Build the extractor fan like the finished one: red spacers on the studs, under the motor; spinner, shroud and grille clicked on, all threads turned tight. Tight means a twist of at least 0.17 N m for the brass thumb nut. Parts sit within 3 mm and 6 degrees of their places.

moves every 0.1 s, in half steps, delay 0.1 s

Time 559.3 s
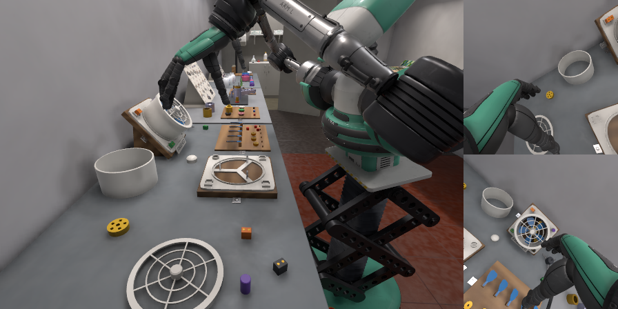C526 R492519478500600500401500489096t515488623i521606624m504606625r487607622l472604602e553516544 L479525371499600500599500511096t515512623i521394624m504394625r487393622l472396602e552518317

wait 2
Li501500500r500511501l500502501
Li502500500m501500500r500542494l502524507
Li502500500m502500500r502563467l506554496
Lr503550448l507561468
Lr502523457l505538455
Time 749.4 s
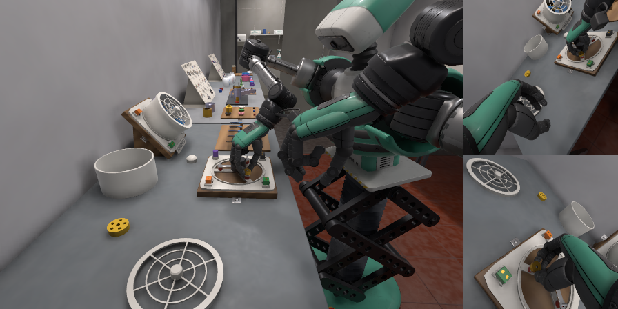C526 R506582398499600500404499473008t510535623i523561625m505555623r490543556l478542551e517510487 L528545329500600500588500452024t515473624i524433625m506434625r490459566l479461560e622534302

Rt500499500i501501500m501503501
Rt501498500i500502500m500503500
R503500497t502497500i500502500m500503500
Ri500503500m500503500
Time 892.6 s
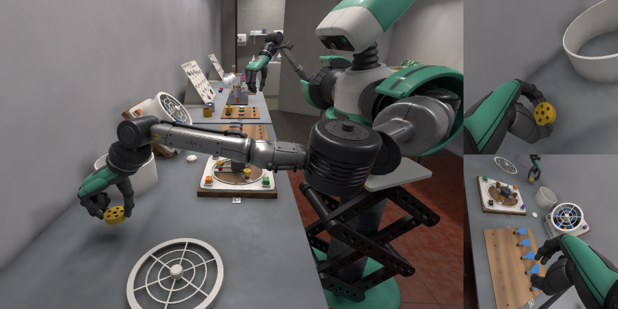C526 R523545509500600500423500436026t515526624i524567625m506567625r490541566l478539560e599550552 L431582353500600500600500494039t515480624i524426625m506426625r490458558l478459553e537538330

L552468541500502500500t501484497i499509498m500509498r500499498
L572472558500504500500t501487498i499507499m500507499l500499499
L582476568500504500500t501490498i499506499m500506499e534486460
L586476570501504498500t500492499i500504500m500504499
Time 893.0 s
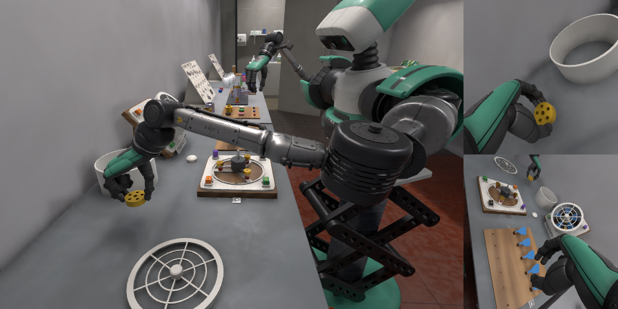C526 R524545509500600500423500436026t515526624i524567625m506567625r490541566l478539560e599550552 L443575362499600500600501492039t515480624i524426625m506426626r490457556l478458551e542537324

L588476571499504497500t500494499l501501500
L587474573501504498500t500495499i500503499m500503499r500501502l501501501
L585474572501504498500t500496499i499502499m500502499r500501503l501501502
L586476570501504498500t500496500r500501504l501501503
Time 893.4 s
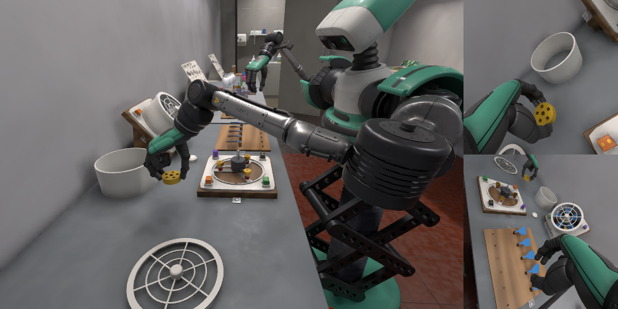C526 R523545509500600500423500436026t515526624i524567625m506567625r490541566l478539560e599550552 L460570377499600500599501490040t515482624i524426625m506426625r490458557l478459552e548535318

L586476570501504498500t501493499i499503500m500503499e503484497
L586476570501504498500t501488498i500506499m500506499r500500501e499480502
L585476572499504497500t501482497i499509499m500508498r500500498l500500499e493480506
L585474572498504499500t501483497i499508499l500499498
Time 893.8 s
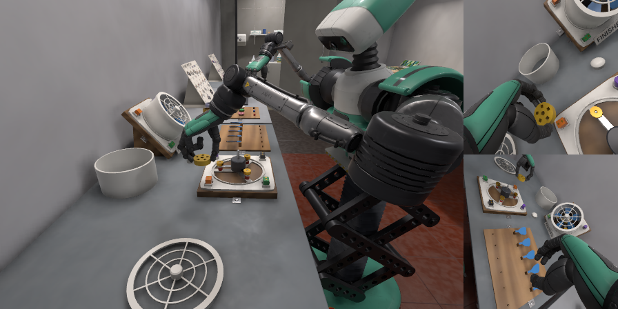C526 R523545509500600500423500436026t515526624i524567625m506567625r490541566l478539560e599551552 L478565391499600500599501487039t515481624i524426625m506426625r490458560l479460554e549532316

L585476572500504500500t501485497i499507499m500507498r500499497
L581478566501504498500t501489498i500506499m500506499l500499498
L568492556t500492499i500504499m500504499r500499498
L550506540501502498500t500494499m500503499r500500499
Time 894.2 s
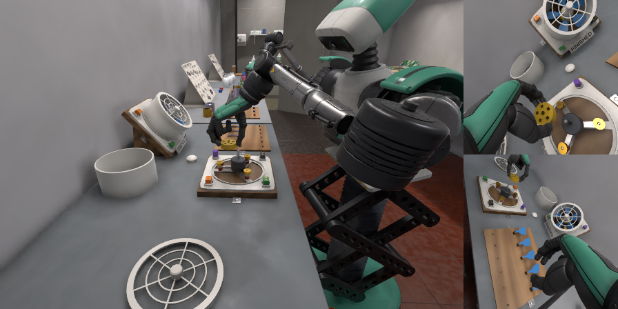C526 R524545509500600500423500436026t515526624i524567625m506567625r490541566l478539560e599551552 L495561405499600500599501485039t515481624i524426626m506426625r490457557l478458552e546529320

L526518521500502500500t500495499i499503499r500500501l501501501
L508526508i499502500r500501502l501501502e497506501
L502520501t501491499i499503500r500501502e501504498
L500508500t501487498i500506499m500505499e503496499
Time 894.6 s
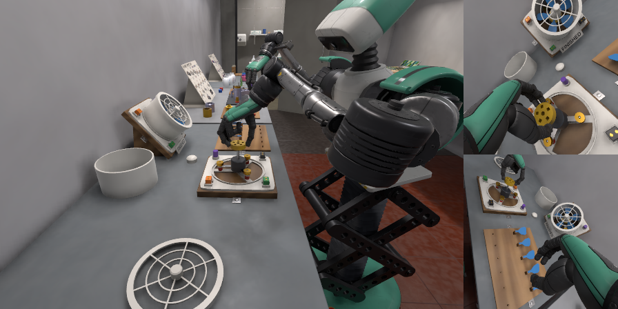C526 R524545509500600500423500436026t515526624i524567625m506567625r490541566l478539560e599551552 L500565409499600499599501484040t515482624i524426625m506426625r490458558l479459553e544529322

Lt501485498i499507499m500507499r500499499l500499499e500500500
Lt501487498r500499498
Lt501488498i499506499m500506498l500499498
Lt500492499i500504500m500504499
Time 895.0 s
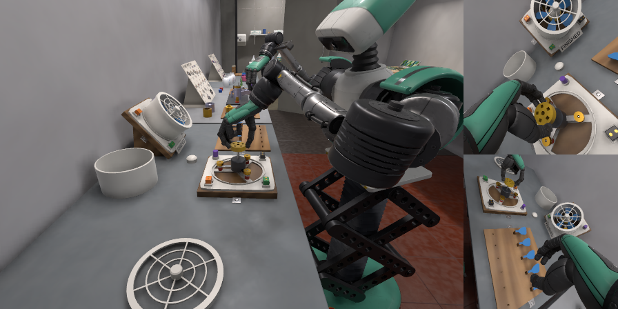C526 R524545509500600500423500436026t515526624i524567625m506567625r490541566l478539560e599551552 L500565409499600500599501484039t515481624i523426625m507426626r490457557l478459552e544529322

L500502500501500498500t500494499i500503499m500503499
L500506500503498499500t500495499r500500501l500501502
L500506500503498499500t500496499i500502499m500502499r500501502
Lt500494499i500503500m500503499r500501503l501501503
